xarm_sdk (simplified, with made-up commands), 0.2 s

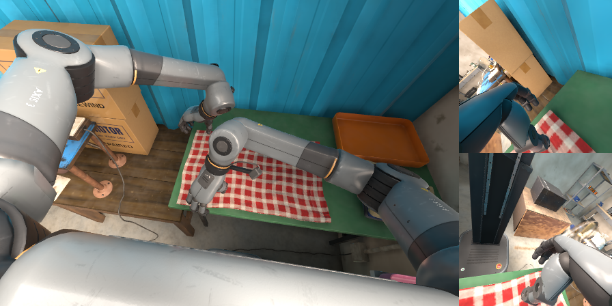R 297 83 81, 10 -8 -99, -78 61 -13, 59, tips 17 9 124, 27 84 125, 6 85 125, -16 85 121. L 572 191 60, 0 0 -100, -23 -97 0, 60, tips 17 -8 123, 27 -85 124, 6 -85 124, -16 -85 121. Base. Head 8 58. Camera 118 10 639, 53 7 -85, 14 -99 0
right.set_servo_cartesian([297.1, 82.6, 81.3, -172.6, -0.4, -128.1])
right.set_gripper_position(523)
right.move_thumb(16.5, 8.9, 123.7)
right.move_index(27.0, 84.4, 124.8)
right.move_middle(5.6, 84.6, 124.9)
right.move_ring(-16.0, 84.7, 121.3)
left.set_servo_cartesian([572.1, 190.9, 60.2, 180.0, -0.2, -13.3])
left.set_gripper_position(532)
left.move_thumb(16.6, -8.3, 123.3)
left.move_index(27.0, -85.0, 124.5)
left.move_middle(5.6, -85.0, 124.3)
left.move_ring(-16.0, -85.2, 120.9)
base.move(0.0, 0.0, 0.0)
head.move(8.0, 58.0)

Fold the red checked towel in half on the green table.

right.set_servo_cartesian([296.8, 105.1, 76.1, -174.4, -0.1, -132.1])
right.set_gripper_position(525)
right.move_thumb(16.6, 8.7, 123.6)
right.move_index(26.7, 84.6, 124.8)
right.move_middle(5.6, 84.8, 124.9)
right.move_ring(-15.7, 84.9, 121.3)
left.set_servo_cartesian([579.1, 194.5, 54.0, 182.2, -0.3, -18.3])
left.set_gripper_position(534)
left.move_thumb(16.8, -8.3, 123.3)
left.move_index(26.7, -85.2, 124.5)
left.move_middle(5.6, -85.5, 124.3)
left.move_ring(-16.2, -85.6, 120.9)
